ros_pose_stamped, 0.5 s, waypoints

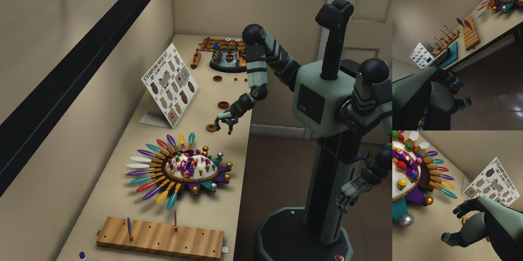R 404 -213 146, 1 0 -100, 41 -91 0, 44, tips 13 11 104, 20 67 105, 5 68 105, -8 34 55. L 353 439 240, 0 0 -100, -98 18 0, 27, tips 13 -20 104, 18 -58 105, 3 -59 105, -10 -59 102. Base. Camera 1236 1048 1249, -39 -71 -59, -87 49 -1
right_pose: {position: {x: 0.4038, y: -0.2134, z: 0.1465}, orientation: {x: -0.977, y: -0.211, z: -0.005, w: 0.001}}
right_gripper: {position: 0.0443}
right_thumb: {thumb_x: 0.0125, thumb_y: 0.0107, thumb_z: 0.1044}
right_index: {index_x: 0.0200, index_y: 0.0673, index_z: 0.1053}
right_middle: {middle_x: 0.0054, middle_y: 0.0679, middle_z: 0.1053}
right_ring: {ring_x: -0.0083, ring_y: 0.0337, ring_z: 0.0552}
left_pose: {position: {x: 0.3527, y: 0.4391, z: 0.2399}, orientation: {x: -0.640, y: 0.768, z: 0.002, w: 0.001}}
left_gripper: {position: 0.0266}
left_thumb: {thumb_x: 0.0126, thumb_y: -0.0196, thumb_z: 0.1043}
left_index: {index_x: 0.0176, index_y: -0.0584, index_z: 0.1053}
left_middle: {middle_x: 0.0030, middle_y: -0.0591, middle_z: 0.1049}
left_ring: {ring_x: -0.0104, ring_y: -0.0590, ring_z: 0.1020}
base: {forward: 0.0000, left: 0.0000, turn_left: 0.000}

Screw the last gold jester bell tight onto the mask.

right_pose: {position: {x: 0.3873, y: -0.2537, z: 0.1523}, orientation: {x: -0.966, y: -0.259, z: -0.004, w: 0.003}}
right_thumb: {thumb_x: 0.0127, thumb_y: 0.0111, thumb_z: 0.1044}
right_index: {index_x: 0.0201, index_y: 0.0669, index_z: 0.1053}
right_middle: {middle_x: 0.0055, middle_y: 0.0675, middle_z: 0.1053}
right_ring: {ring_x: -0.0084, ring_y: 0.0345, ring_z: 0.0543}
left_pose: {position: {x: 0.3529, y: 0.4395, z: 0.2397}, orientation: {x: -0.640, y: 0.768, z: 0.002, w: 0.001}}
left_gripper: {position: 0.0263}
left_thumb: {thumb_x: 0.0127, thumb_y: -0.0185, thumb_z: 0.1043}
left_index: {index_x: 0.0176, index_y: -0.0589, index_z: 0.1053}
left_middle: {middle_x: 0.0030, middle_y: -0.0592, middle_z: 0.1048}
left_ring: {ring_x: -0.0103, ring_y: -0.0591, ring_z: 0.1026}
base: {forward: -0.0001, left: 0.0000, turn_left: 0.001}
